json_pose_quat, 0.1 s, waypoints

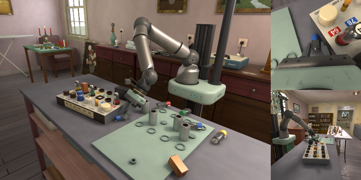R 616 -8 24, 61 -17 -78, -28 -96 0, 34. Base. Camera 1118 555 460, -67 -65 -37, -70 71 2
{"arm": {"position": [0.616, -0.008, 0.024], "rotation": [0.046, 0.933, -0.131, 0.331], "gripper": 0.034}, "base": [0.000, 0.000, 0.000]}

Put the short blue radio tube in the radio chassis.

{"arm": {"position": [0.616, -0.008, 0.018]}}
